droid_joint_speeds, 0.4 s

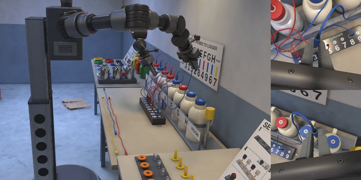R joints 105 46 -110 86 -43 0 100, 715 -319 1159, 58 27 -77, 52 -85 9, 11. L joints 90 15 -102 98 -63 -31 133, 603 53 1030, 51 -15 -85, -55 -82 -18, 11. Torso joints 857. Base. Camera 118 -1598 1460, 20 93 -31, 98 -20 5

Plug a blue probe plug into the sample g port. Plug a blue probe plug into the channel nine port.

[-0.18, 0.00, 0.08, 0.11, 0.23, -0.23, 0.17, 1.00, -0.22, -0.44, 0.01, -0.43, 0.33, -0.37, 0.11, 1.00, -0.002, 0.000, 0.000, 0.000]
